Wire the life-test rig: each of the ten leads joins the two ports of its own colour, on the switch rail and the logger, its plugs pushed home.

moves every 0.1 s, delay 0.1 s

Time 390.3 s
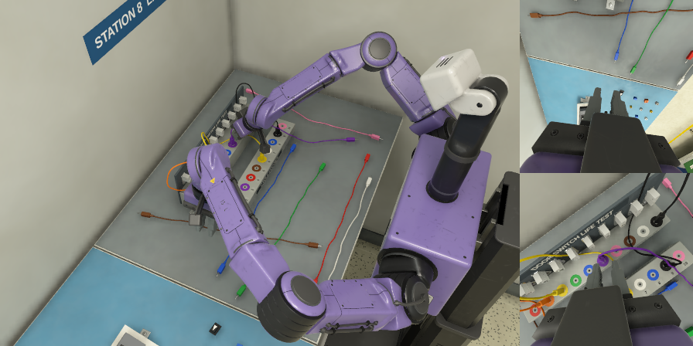C550 R485756508466583544577498564021e577683508 L469733402489599493591507460021e513681332

R536471503498481491500e543493526
R539476505498480490500e543498526
R542480506498480489500e543501524
R545484508499481488500e542504522
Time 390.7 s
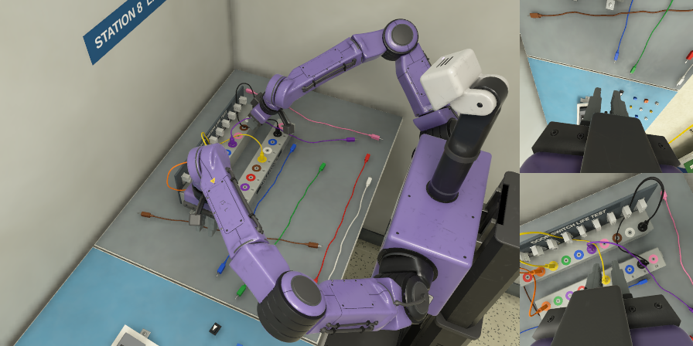C550 R497746509465587534560493580021e591679517 L469733402489599493591507460021e513681332

R547487508499481487500e540507520
R549490509500482485500
R550493510500483484500
R552497511500484483500
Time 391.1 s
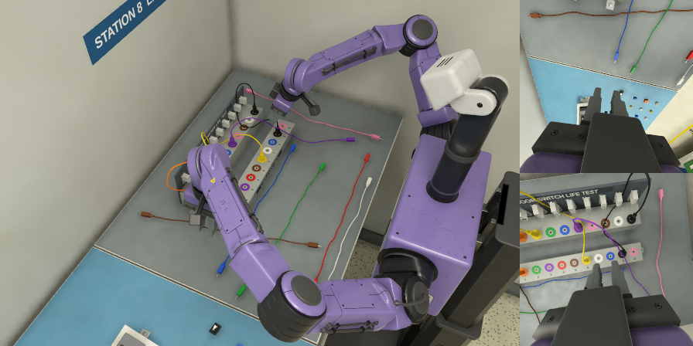C550 R513742512472592527539486591021e606681525 L469733402489599493591507460021e513681332

R553500511499485482500
R554503512499487480500e528511509
R554506513499489479500e524511508
R554509513499491478500
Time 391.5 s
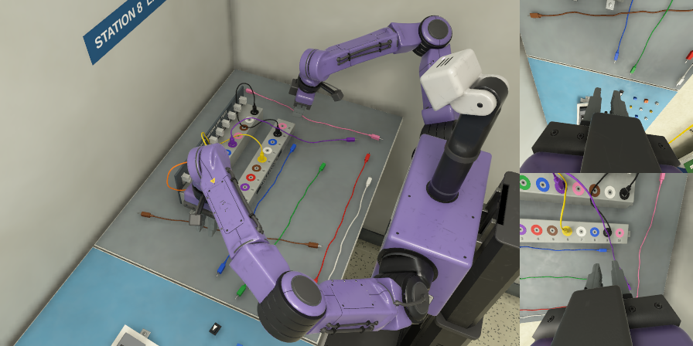C550 R531742516487597522519480596021e617684528 L469733402489599493591507460021e513681332

R552512513498493478500
R551515513497494477500
R549519512496496477500
R546522512496497476500
